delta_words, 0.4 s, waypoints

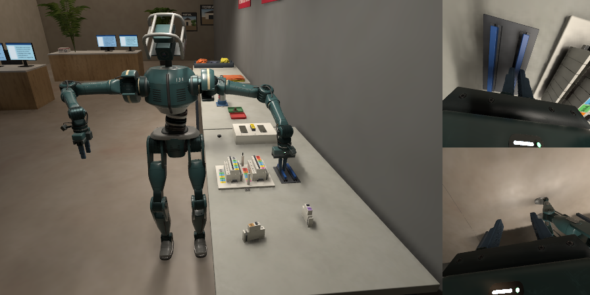R -678 607 1250, -1 100 1, -8 -1 100, 58. L 316 714 1278, 0 100 -1, -100 0 -8, 9. Base. Camera 752, 0 42 91, 100 0 0

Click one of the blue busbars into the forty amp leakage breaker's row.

R right 0 L left 11 up 56 near 1 tipleft 2 close 9 B500500500
